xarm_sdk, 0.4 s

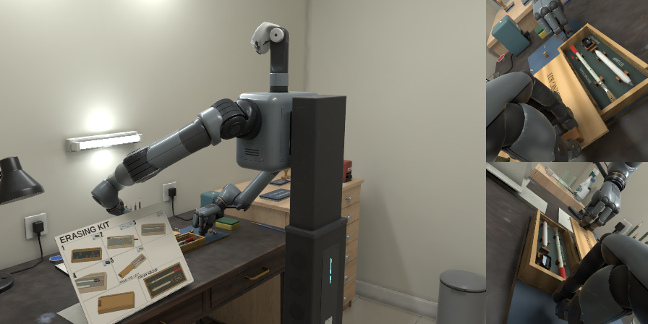R 458 -26 34, 8 35 -93, 22 91 36, 0, tips 14 38 123, 24 48 124, 6 44 69, -13 41 61. L 533 253 73, -1 -1 -100, -2 100 -1, 9, tips 16 -35 123, 25 -61 125, 6 -61 124, -13 -42 57. Base. Camera -901 1300 696, 64 -75 -19, -76 -65 0
right.set_servo_cartesian([457.7, -25.6, 33.9, 159.1, 0.0, 166.3])
right.set_gripper_position(0)
right.move_thumb(14.4, 38.3, 122.7)
right.move_index(23.6, 48.0, 124.0)
right.move_middle(5.6, 43.8, 69.1)
right.move_ring(-13.3, 40.7, 61.4)
left.set_servo_cartesian([532.7, 253.2, 72.8, -179.2, -0.6, -178.9])
left.set_gripper_position(83)
left.move_thumb(16.4, -35.2, 122.8)
left.move_index(24.8, -61.0, 124.7)
left.move_middle(5.6, -61.1, 124.5)
left.move_ring(-13.5, -42.0, 56.9)
base.move(0.0, 0.0, 0.0)

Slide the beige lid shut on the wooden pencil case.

right.set_servo_cartesian([457.6, -23.2, 30.2, 159.2, 0.0, 166.3])
right.move_thumb(15.4, 42.1, 121.7)
right.move_index(23.6, 50.2, 124.1)
right.move_middle(5.6, 43.8, 69.0)
right.move_ring(-13.2, 40.7, 61.3)
left.set_servo_cartesian([495.8, 321.8, 70.7, -179.1, -0.8, -178.9])
left.set_gripper_position(0)
left.move_thumb(21.8, -69.8, 104.6)
left.move_index(22.7, -40.4, 116.2)
left.move_middle(5.6, -42.8, 115.4)
left.move_ring(-13.2, -41.2, 57.4)
base.move(0.1, -0.2, 0.0)
